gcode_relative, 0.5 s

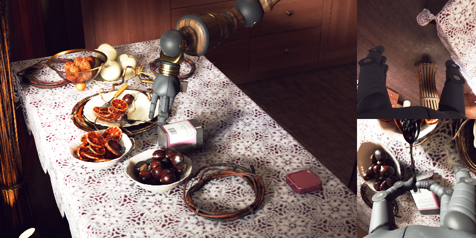R 581 -615 96, 30 -6 -95, -85 -48 -24, 1, tips 0 -12 130, 23 82 143, 0 6 130, -23 91 139. L 699 236 194, 0 0 -100, 0 -100 0, 126, tips 0 76 145, 23 -74 147, 0 -74 147, -23 -74 147. Camera 1909 55 931, -79 -37 -48, -41 91 -2

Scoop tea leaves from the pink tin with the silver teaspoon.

T1 G91 G1 X38.5 Y-46.1 Z-12.9 A-3.9 B1.6 C-0.7 S0.0
T2 G91 G1 X-0.9 Y1.2 Z-0.1
